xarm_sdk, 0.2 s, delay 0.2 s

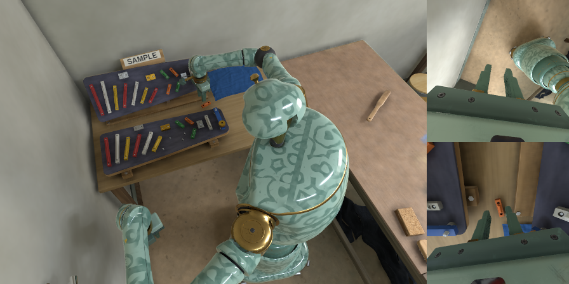R 509 -409 80, 1 1 -100, 78 -63 0, 30. L 388 310 172, 0 0 -100, -57 -82 0, 27. Base. Camera 67 437 1120, 23 -49 -84, -93 -36 -5
right.set_servo_cartesian([508.9, -409.5, 80.4, 179.8, -0.9, 51.3])
right.set_gripper_position(234)
left.set_servo_cartesian([388.3, 309.7, 172.1, 179.8, -0.1, -34.8])
left.set_gripper_position(210)
base.move(0.0, 0.0, 0.0)

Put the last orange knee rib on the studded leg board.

right.set_servo_cartesian([508.2, -412.1, 58.2, 179.6, -0.7, 51.2])
left.set_servo_cartesian([388.4, 309.9, 172.0, 179.8, 0.0, -34.8])
base.move(0.0, -0.1, 0.0)
